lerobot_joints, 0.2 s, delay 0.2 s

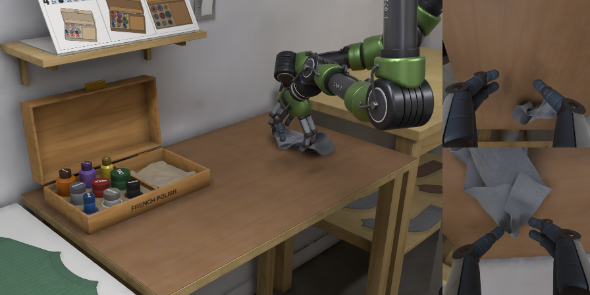R joints -25 24 51 -44 -80 -54, 614 -74 878, 28 2 -96, -8 100 0, 40, tips 0 -29 146, 12 28 147, -12 28 147. L joints -24 -19 111 -21 -52 -142, 402 106 932, 7 -9 -99, 99 10 6, 57, tips 0 38 146, 12 -36 146, -12 -37 147. Torso joints 802. Base. Camera -577 1216 1527, 70 -60 -39, -65 -76 1
{"right_j1.pos": -24.6, "right_j2.pos": 24.3, "right_j3.pos": 50.8, "right_j4.pos": -43.6, "right_j5.pos": -80.2, "right_j6.pos": -54.3, "right_grip.pos": 32, "right_thumb_x.pos": 0.0, "right_thumb_y.pos": -29.2, "right_thumb_z.pos": 145.6, "right_index_x.pos": 11.5, "right_index_y.pos": 28.3, "right_index_z.pos": 146.5, "right_middle_x.pos": -11.5, "right_middle_y.pos": 28.4, "right_middle_z.pos": 146.8, "left_j1.pos": -23.9, "left_j2.pos": -19.3, "left_j3.pos": 111.0, "left_j4.pos": -20.7, "left_j5.pos": -52.0, "left_j6.pos": -141.7, "left_grip.pos": 45, "left_thumb_x.pos": 0.0, "left_thumb_y.pos": 37.7, "left_thumb_z.pos": 145.6, "left_index_x.pos": 11.5, "left_index_y.pos": -36.4, "left_index_z.pos": 146.4, "left_middle_x.pos": -11.5, "left_middle_y.pos": -36.6, "left_middle_z.pos": 146.8, "t1.pos": 802.0, "forward.pos": 0.0, "left.pos": 0.0, "turn_left.pos": 0.0}

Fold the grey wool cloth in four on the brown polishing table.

{"right_j1.pos": -20.4, "right_j2.pos": 14.0, "right_j3.pos": 73.0, "right_j4.pos": -42.9, "right_j5.pos": -80.7, "right_j6.pos": -74.4, "right_grip.pos": 37, "right_thumb_x.pos": 0.0, "right_thumb_y.pos": -32.2, "right_thumb_z.pos": 145.6, "right_index_x.pos": 11.5, "right_index_y.pos": 31.6, "right_index_z.pos": 146.5, "right_middle_x.pos": -11.5, "right_middle_y.pos": 31.3, "right_middle_z.pos": 146.8, "left_j1.pos": -23.9, "left_j2.pos": -19.3, "left_j3.pos": 111.0, "left_j4.pos": -20.7, "left_j5.pos": -52.0, "left_j6.pos": -141.7, "left_grip.pos": 46, "left_thumb_x.pos": 0.0, "left_thumb_y.pos": 37.8, "left_thumb_z.pos": 145.6, "left_index_x.pos": 11.5, "left_index_y.pos": -36.6, "left_index_z.pos": 146.5, "left_middle_x.pos": -11.5, "left_middle_y.pos": -36.4, "left_middle_z.pos": 146.8, "t1.pos": 802.0, "forward.pos": 0.0, "left.pos": -0.1, "turn_left.pos": 0.0}
